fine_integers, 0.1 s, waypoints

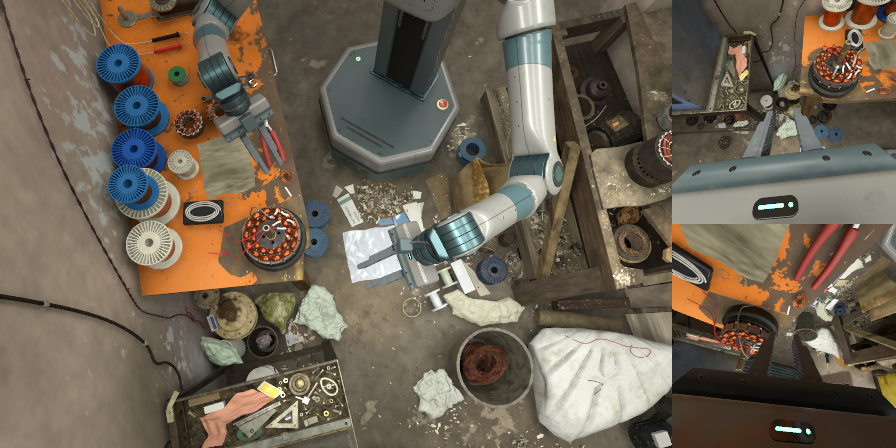R 639 -63 843, 26 58 -77, -92 39 -1, 31. L 764 289 912, 49 -41 -77, -65 -76 0, 35. Camera 892 283 1897, -19 -12 -97, -52 85 0
63918,-6343,84320,-13905,20961,4822,3094,76370,28918,91225,25889,-9477,9300,3509

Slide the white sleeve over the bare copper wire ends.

64585,-3595,79320,-13835,21550,4567,2795,81201,24836,89225,26942,-9744,7510,3009
